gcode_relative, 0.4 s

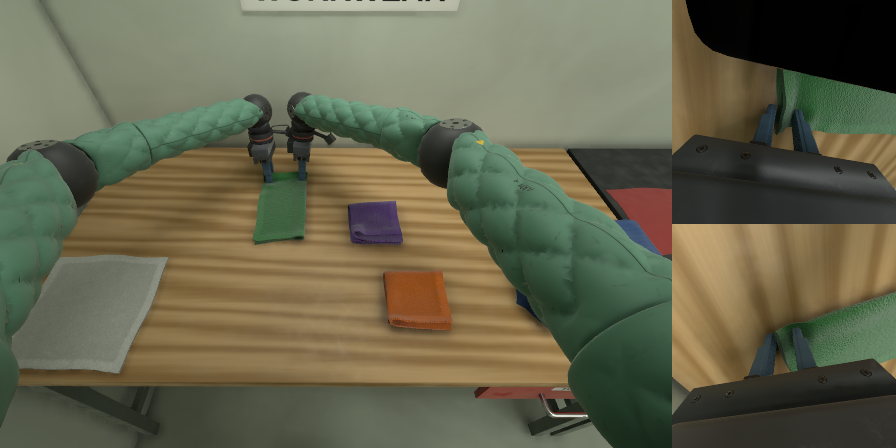R 956 107 817, -18 7 -98, -98 0 18, 24. L 944 208 816, -18 -7 -98, -98 2 18, 23. Base. Head 0 48. Camera 146 3 1498, 66 0 -75, 0 -100 0

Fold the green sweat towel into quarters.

T1 G91 G1 X-3.6 Y-0.3 Z0.2 A-0.3 B4.3 C0.0 S14.1
T2 G91 G1 X-3.6 Y0.4 Z0.2 A0.1 B4.4 C0.1 S13.9
